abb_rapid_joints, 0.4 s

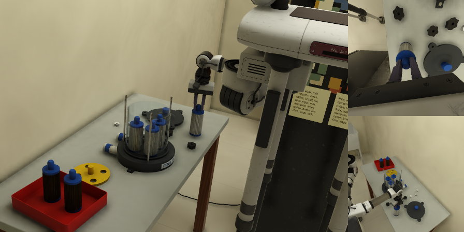R joints 115 86 -90 120 -94 92 -101, 485 -348 147, 0 -1 -100, 96 27 0, 21. Torso joints 666. Base. Camera -6 1224 880, 32 -84 -43, -91 -40 9
MoveAbsJ [114.6,86.0,-90.2,119.6,-94.4,91.6,-100.5], vmax, fine, tool0;
g_MoveTo 20.8;
Set_torso [666.5];
Set_base [0.0,0.0,0.0];

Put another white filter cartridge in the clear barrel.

MoveAbsJ [113.9,91.2,-80.8,118.9,-85.3,97.3,-100.1], vmax, fine, tool0;
g_MoveTo 0.0;
